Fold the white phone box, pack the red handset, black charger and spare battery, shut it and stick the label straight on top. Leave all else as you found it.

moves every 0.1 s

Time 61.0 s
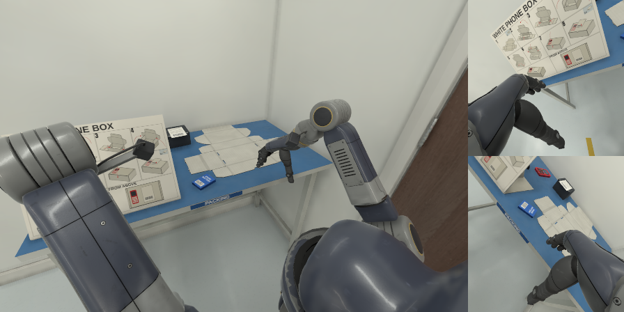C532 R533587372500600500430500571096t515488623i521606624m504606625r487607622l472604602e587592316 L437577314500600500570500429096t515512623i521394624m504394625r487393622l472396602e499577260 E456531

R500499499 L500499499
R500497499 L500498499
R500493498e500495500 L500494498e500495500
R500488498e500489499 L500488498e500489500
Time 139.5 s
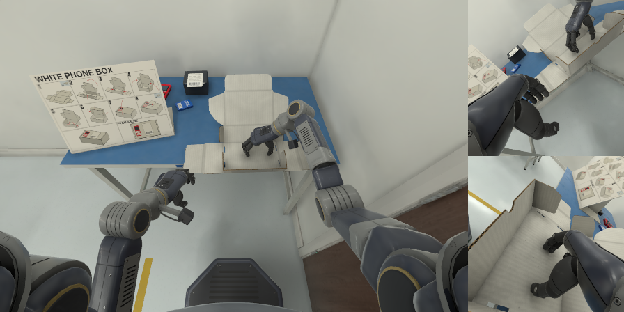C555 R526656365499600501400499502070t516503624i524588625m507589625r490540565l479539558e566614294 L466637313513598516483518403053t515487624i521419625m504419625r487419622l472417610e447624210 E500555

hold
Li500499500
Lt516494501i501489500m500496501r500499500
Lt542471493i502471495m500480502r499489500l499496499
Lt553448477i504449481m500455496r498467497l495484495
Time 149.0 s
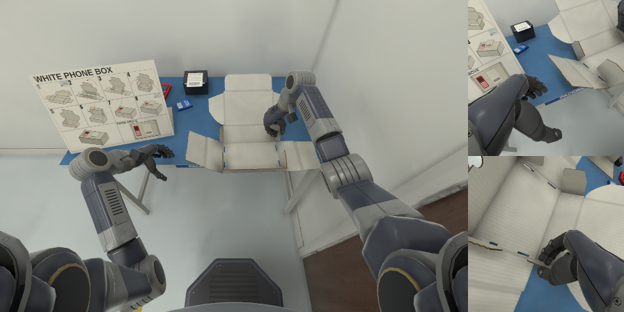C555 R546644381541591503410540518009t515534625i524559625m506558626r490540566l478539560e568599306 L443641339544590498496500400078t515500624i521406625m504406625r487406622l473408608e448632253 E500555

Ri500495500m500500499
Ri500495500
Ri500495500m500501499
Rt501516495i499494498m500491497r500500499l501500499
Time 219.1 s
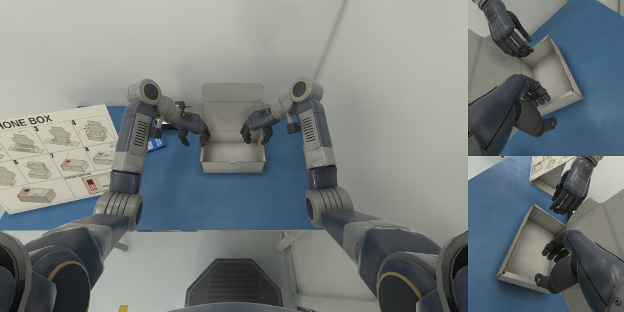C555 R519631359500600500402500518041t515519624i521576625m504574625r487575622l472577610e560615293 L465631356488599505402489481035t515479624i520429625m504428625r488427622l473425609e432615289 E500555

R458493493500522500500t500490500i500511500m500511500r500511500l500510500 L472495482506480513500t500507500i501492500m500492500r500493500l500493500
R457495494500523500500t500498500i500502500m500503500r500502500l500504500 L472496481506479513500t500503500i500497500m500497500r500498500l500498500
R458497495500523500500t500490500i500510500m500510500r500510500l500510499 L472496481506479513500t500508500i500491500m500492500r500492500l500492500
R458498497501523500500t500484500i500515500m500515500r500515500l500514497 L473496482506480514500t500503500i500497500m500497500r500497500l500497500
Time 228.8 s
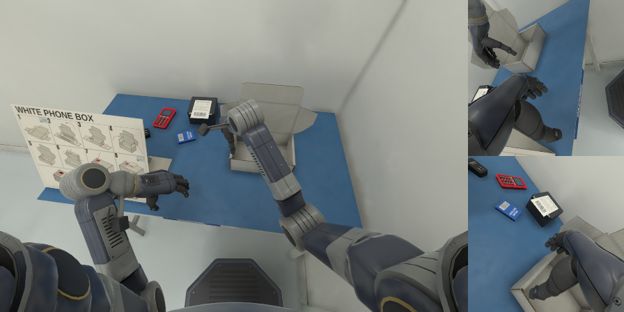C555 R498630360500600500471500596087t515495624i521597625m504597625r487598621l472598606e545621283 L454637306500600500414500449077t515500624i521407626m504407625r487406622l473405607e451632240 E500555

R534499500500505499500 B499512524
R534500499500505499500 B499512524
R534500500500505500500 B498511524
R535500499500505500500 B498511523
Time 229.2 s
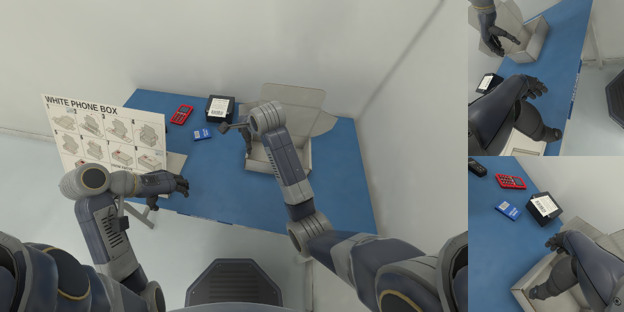C555 R513630360500600500478500598087t515495624i521597625m504597625r487598621l472598606e550624279 L454637306500600500414500449077t515500624i521407626m504407625r487406622l473405607e452632240 E500555

R534499497500504500500 L501499499 B499511523
R533499496500504500500 B499511523
R532499497500505500500 B498511523
R531500497500505500500 B498511521
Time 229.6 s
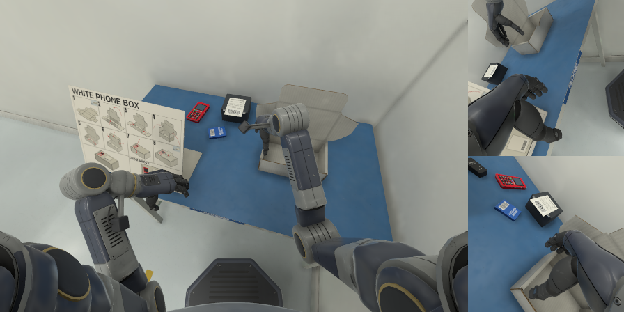C555 R527630359500600501485499599087t515495624i521597625m504597625r487598621l472598606e553626276 L454637306500600500414500449077t515500624i521407626m504407625r487406622l473405607e451632240 E500555

R529499496500504499500 B499510520
R527499495500504499500 B499509519
R526500496500504500500 B499509518
R524500496500503500500 B499508517
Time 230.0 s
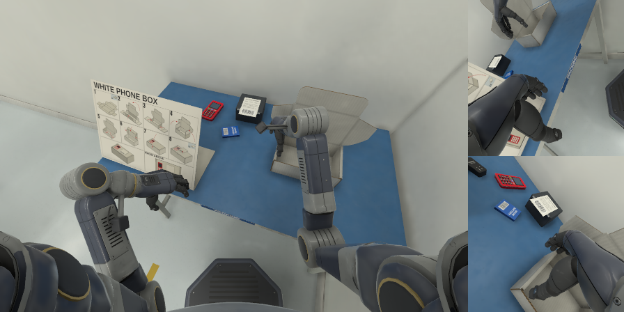C555 R540630358500600501492499600087t515495624i521597625m504597625r487598621l472598606e555627273 L454637306500600500414500449077t515500624i521407626m504407625r487406622l473405607e451632241 E500555

R521500495500503500500 B499507515
R519500495 B499506513
R516499496500502500500 B499506511
R513499497500502500500 B500505510
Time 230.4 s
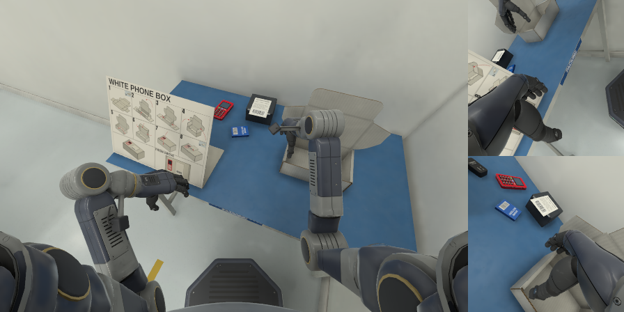C555 R548630357500600501495499600087t515495624i521597625m504597625r487598621l472598606e557627271 L454637306500600500414500449077t515500624i521407626m504407625r487406622l473405607e451632241 E500555

R510500497500502500500 B500504508
R508500498 B500502506
R506499498
R502499498 B500501501
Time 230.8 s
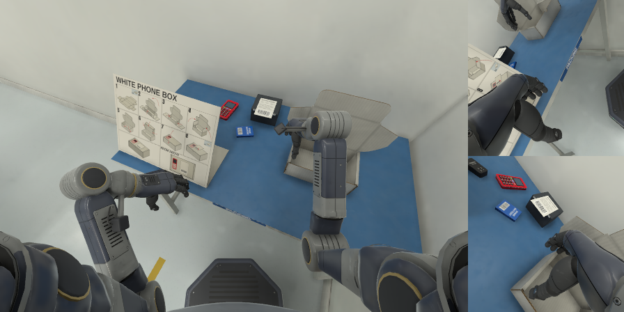C555 R551630356500600501497499600087t515495624i521597625m504597625r487598621l472598606e558628271 L454637306500600500414500449077t515500624i521407626m504407625r487406622l473405607e451632241 E500555

B500501501
R501500498 B501501503
R505499495500501500500 B502501505
R509499493 B504501507
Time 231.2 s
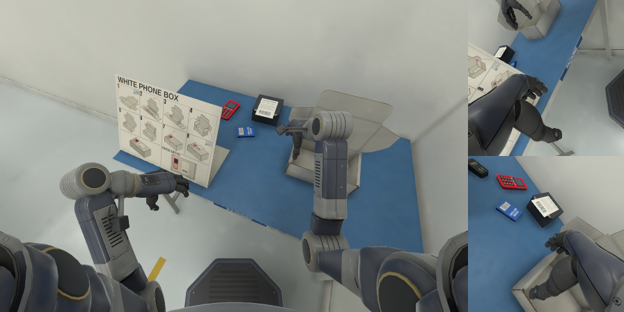C555 R552630355500600501497499600087t515495624i521597625m504597625r487598621l472598606e557628270 L454637306500600500414500449077t515500624i521407626m504407625r487406622l473405607e451632241 E500555

R511500491500502500500 B505502509
R513500490500502500500 B505503512
R514499488500503500500 B506503513
R515499485500503500500 B507503515
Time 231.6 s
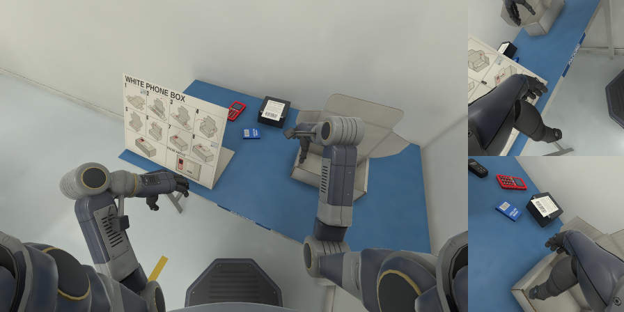C555 R558630351500600501501499600087t515495624i521597625m504597625r487598621l472598606e558629267 L454637306500600500414500449077t515500624i521407626m504407625r487406622l473405607e451632241 E500555

R518499484500503500500 B508504516
R520500483499504500500 B508504518
R520500482500504499500 B509504519
R521500480500504499500 B510504521
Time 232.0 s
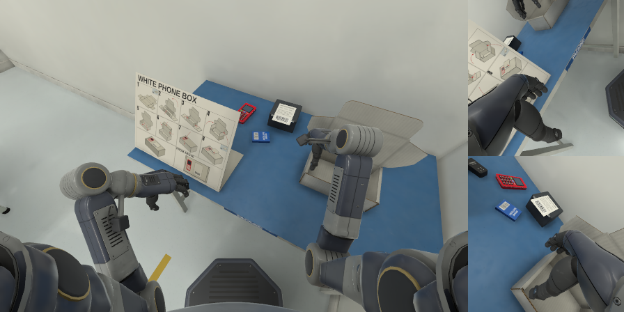C555 R566630344500600501506499600087t515495624i521597625m504597625r487598621l472598606e558630262 L454637306500600500414500449077t515500624i521407626m504407625r487406622l473405607e451632241 E500555

R522499479500504500500 B510505521
R522499478499504500500 B510505522
R522499476499505500500 B511505523
R523499476500505500500 B511505524
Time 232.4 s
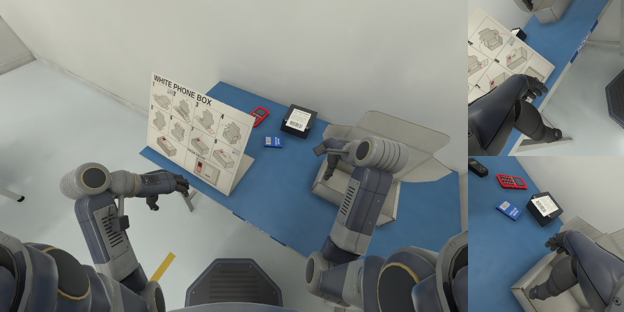C555 R575629336500600500512500599087t515495624i521597625m504597625r487598621l472598606e557631257 L454637306500600500414500449077t515500624i521407626m504407625r487406622l473405607e451632241 E500555

R523500476500505500500 B511506524
R522500475500505500500 B511506523
R521500474500504500500 B511505523
R520500474500504500500 B511505523
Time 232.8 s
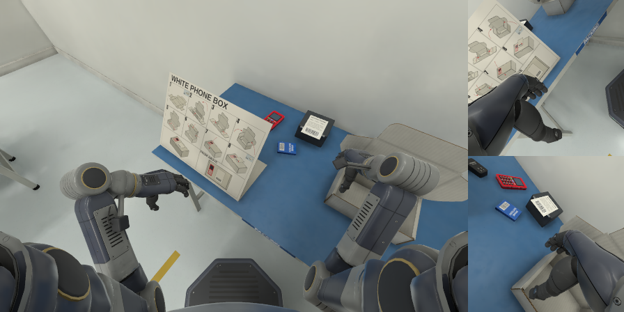C555 R586630324500600501520499598087t515495624i521597625m504597625r487598621l472598606e556632251 L454637306500600500414500449077t515500624i521407626m504407625r487406622l473405607e451632241 E500555

R520499474500505500500 B511505523
R519499475499505500500 B511505522
R517500476499504500500 B510505521
R516500477500504500500 B509505520
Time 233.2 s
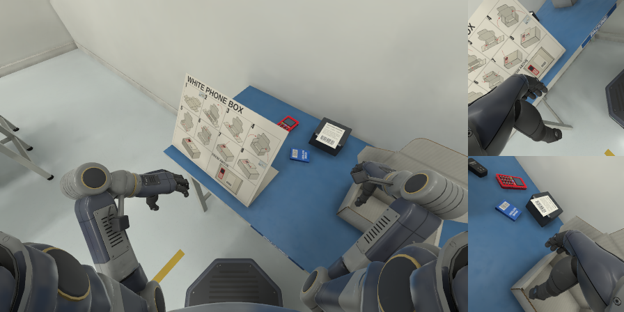C555 R595630314500600500527500596087t515495624i521597625m504597625r487598621l472598606e554632247 L454637306500600500414500449077t515500624i521407626m504407625r487406622l473405607e451632241 E500555

R515499477500504500500 B509504519
R514499479500503500500 B509504518
R513500481500503500500 B508504516
R511500483500503500500 B506503514
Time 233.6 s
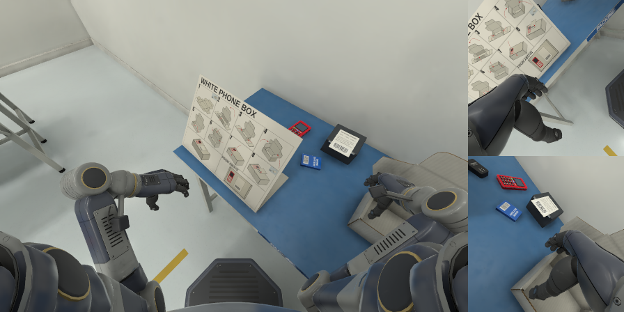C555 R601630305500600500532500595087t515495624i521597625m504597625r487598621l472598606e553632246 L454637306500600500414500449077t515500624i521407626m504407625r487406622l473405607e451632241 E500555

R508500485500502500500 B505502512
R508500486500502499500 B505502510
R507499489500502500500 B504502509
R505499492 B503502507
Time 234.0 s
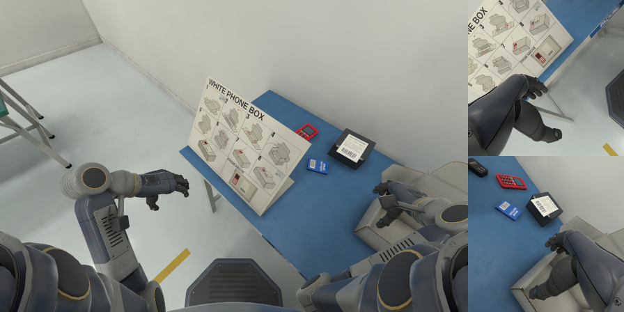C555 R604630299500600501535499594087t515495624i521597625m504597625r487598621l472598606e552632246 L454637307500600500414500449077t515500624i521407626m504407625r487406622l473405607e451632241 E500555

R502500494500501500500 B502501504
R501500496 B502500502
hold
hold
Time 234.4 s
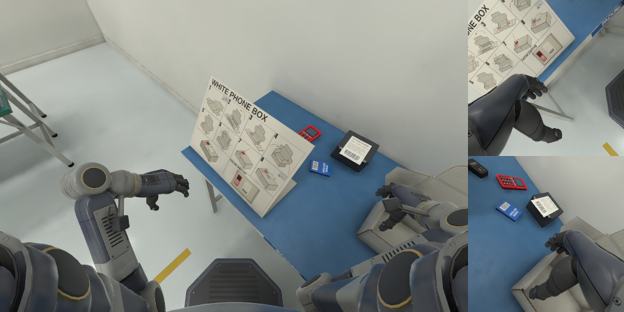C555 R605630298500600501536499593087t515495624i521597625m504597625r487598621l472598606e552632246 L454637307500600500414500449077t515500624i521407626m504407625r487406622l473405607e451632241 E500555

hold
hold
R487497520500491500500
R474495542500482500500
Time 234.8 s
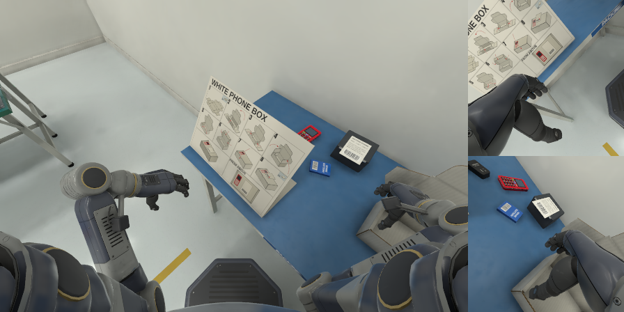C555 R605630299500600500534500594087t515495624i521597625m504597625r487598621l472598606e553632247 L454637307500600500414500449077t515500624i521407626m504407625r487406622l473405607e451632241 E500555

R471495550500479500500
R473496550500480500500
R478497551500480500500
R483498553500479500500
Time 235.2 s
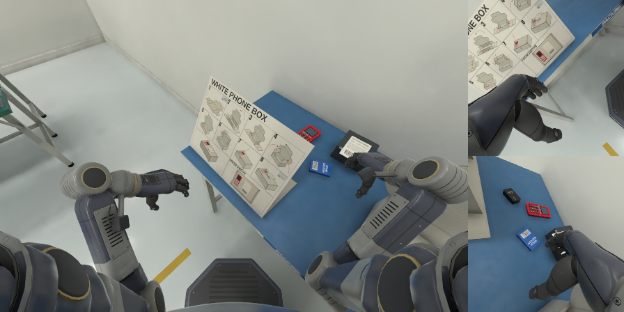C555 R592628324500600499500501600087t515495624i521597625m504597625r487598621l472598606e560631258 L454637307500600500414500449077t515500624i521407626m504407625r487406622l473405607e451632241 E500555

R488500555501479500500
R492501556501479500500
R493503556501480500500
R493505555502482499500
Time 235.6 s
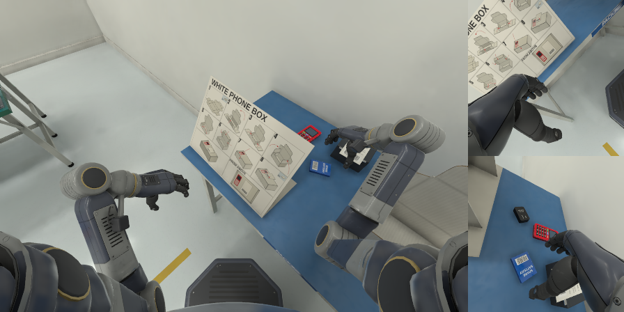C555 R587629348500600499469501595087t515495624i521597625m504597625r487598621l472598606e567625275 L454637306500600500414500449077t515500624i521407626m504407625r487406622l473405607e451632241 E500555

R493508553503485498500
R492511551503487496500
R492513550504488495500
R492514550505490495500
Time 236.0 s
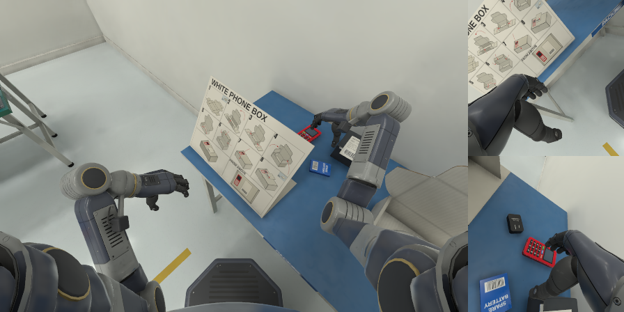C555 R583633372505600502449501586087t515495624i521597625m504597625r487598621l472598606e570617288 L454637306500600500414500449077t515500624i521407626m504407625r487406622l473405607e451632241 E500555

R491515549505490495500
R492514545504491495500
R495509528503495497500
hold
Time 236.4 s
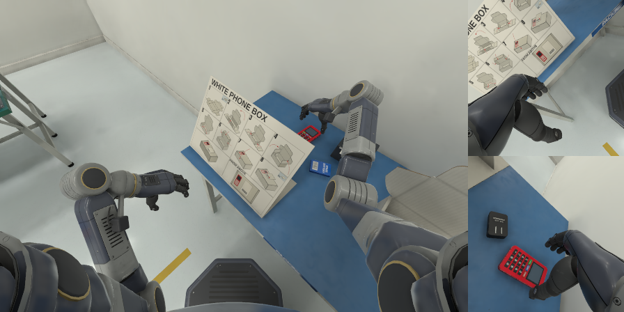C555 R580639390511599507439501579087t515495624i521597625m504597625r487598621l472598606e571608297 L454637306500600500414500449077t515500624i521407626m504407625r487406622l473405607e451632240 E500555

hold
hold
R501513499t500502500i500499500
R500526499t500501500i501500500r500498500l500499501
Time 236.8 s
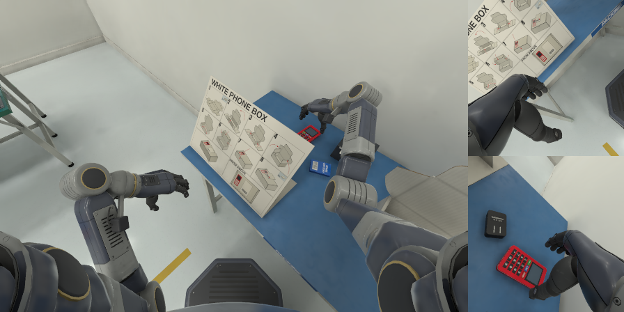C555 R580641390511599508439500579087t515496624i521597625m504597625r487598621l472598606e571609297 L454637306500600500414500449077t515500624i521407626m504407625r487406622l473405607e451632241 E500555

R500530499t500506501i500497501m500498500
R500526499t500503500i500497500m500497500r500497500l500498501
R500523498t500506501m500499500
R500519499t501515501i500493501m500497500
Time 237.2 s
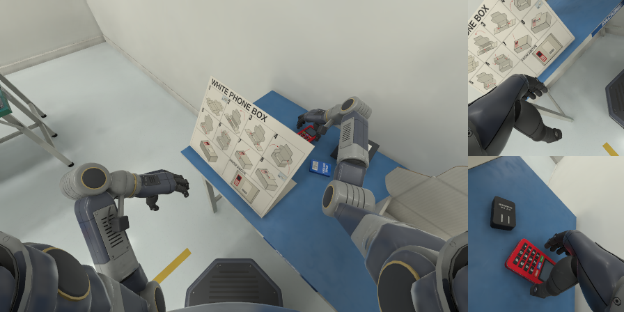C555 R580654390511599508439500579079t515501625i521594626m504595625r487595621l472596606e570611295 L454637306500600500414500449077t515500624i521407626m504407625r487406622l473405607e451632240 E500555

R500511499t500502500i501500500m500499500
Rt500508500i500496500m500496500
R499500499t500491499i500503499m500499500
Rt500498499i500500499m500496500r500494501l500497501
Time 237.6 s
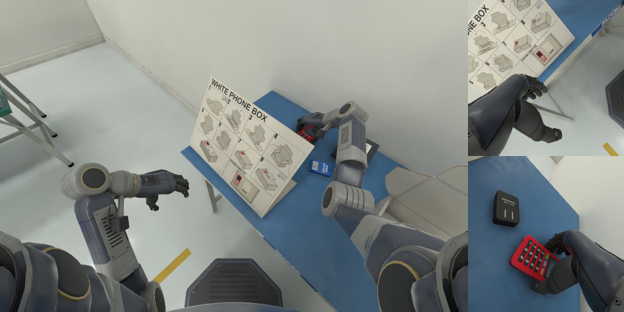C555 R581657390511599508439500579069t515508625i521591626m504593625r487595621l472596607e570612294 L454637306500600500414500449077t515500624i521407626m504407625r487406622l473405607e451632240 E500555

Rt500495499i500497500m500495500l500496502
Rt500497499r500494500
R500499499i500495500m500495500r500496500l500494502
Ri500496500m500495500r500495500l500492501
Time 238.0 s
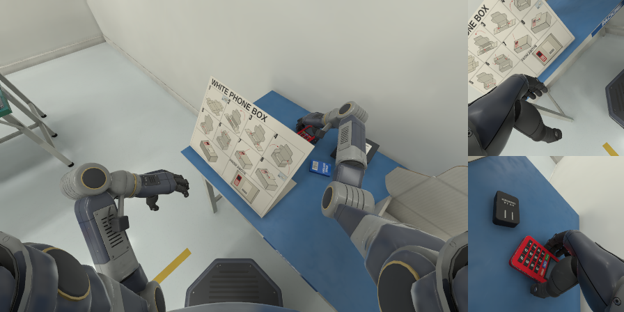C555 R580657390511599508439500579072t515501624i521588626m504588625r487588622l473591608e570612294 L454637306500600500414500449077t515500624i521407626m504407625r487406622l473405607e451632240 E500555

Ri500496500m500495500r500495500
Ri500495500m500495500r500495500l500496500
Rm500501500r500495500l500496500
Ri500495500m500502500r500495500l500495500
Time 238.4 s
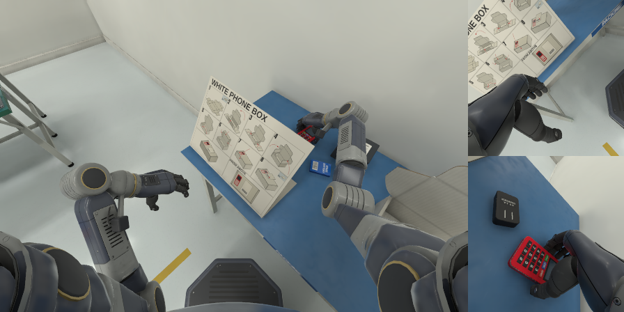C555 R580657390511599508439500579068t515501624i521584625m504583626r487582622l473583609e570612294 L454637306500600500414500449077t515500624i521407626m504407625r487406622l473405607e451632240 E500555

Ri500495500r500499500
Ri500495500r500501500l500496500
Ri500495500l500495500
Rt500507501i500498500m500499500r500499500l500501500
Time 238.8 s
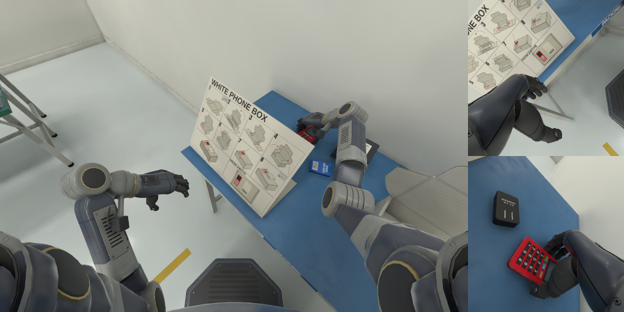C555 R580657390511599508439500579067t515501624i521580626m504585625r487582622l473576609e570612294 L454637306500600500414500449077t515500624i521407626m504407625r487406622l473405607e451632240 E500555

Rt501520500i500492499m500495499r500498500
Rt502535497i500485498m500491499r501496499
Rt503543492i499477495m500489498r501494499
Ri499476495
Rt502542491i499473494m500489498r500493499l500497500
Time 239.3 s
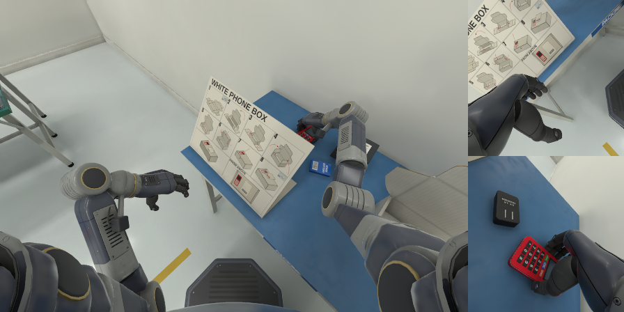C555 R581657390511599508439500579059t516507625i521581625m504581625r488581621l473580609e570612294 L454637306500600500414500449077t515500624i521407626m504407625r487406622l473405607e451632241 E500555

R500497499
R500489499
R500481500
R499477500
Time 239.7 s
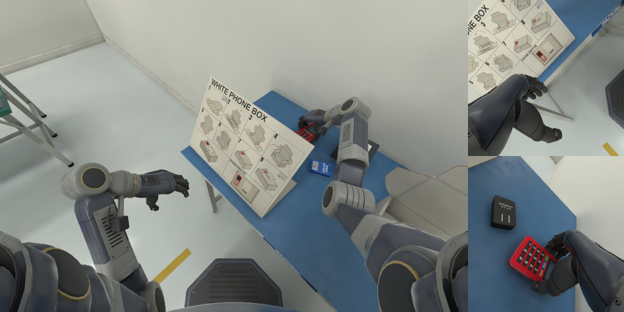C555 R581653390511599508439500579059t516507625i520581625m504581625r487580621l473577609e570611294 L454637306500600500414500449077t515500624i521407626m504407625r487406622l473405607e451632240 E500555

R499478499
R499486499
hold
R500499499
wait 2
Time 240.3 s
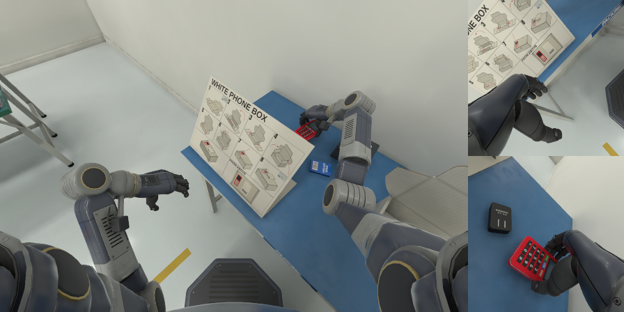C555 R581647390511599508439500579059t516507625i520581625m504581625r487580621l473577609e571611295 L454637306500600500414500449077t515500624i521407626m504407625r487406622l473405607e451632240 E500555

hold
R499499499
R498499499t500542490i500473494
hold
R499498499
hold
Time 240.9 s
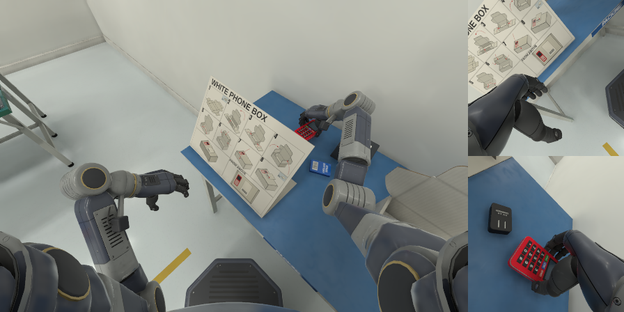C555 R580647390511599508439500579059t515507625i521581625m504581625r487580621l473577609e571611295 L454637306500600500414500449077t515500624i521407626m504407625r487406622l473405607e451632240 E500555

hold
R503490477500505500500
R505481455500511500500
R506478446500513500500
